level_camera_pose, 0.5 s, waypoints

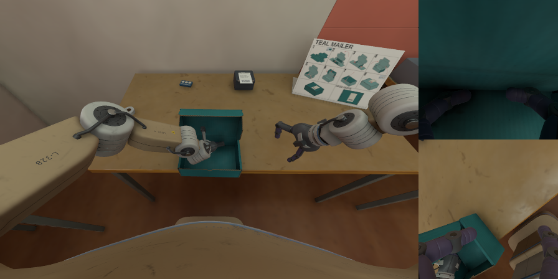R 256 460 308, -25 86 44, 54 50 -67, 86, tips 0 -23 130, 0 79 144. L 8 615 398, 20 76 62, 97 -25 0, 44, tips 0 30 130, 0 -30 131. Base. Head 0 55. Camera 631, 0 82 57, 100 0 0
R564615327475586544554550433086t500500500i500500500 L502654350520576562597475500044t500500500i500500500 B500500500 E500500

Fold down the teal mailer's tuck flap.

R564615327475586544554550433085 L503654364520575563597475499044
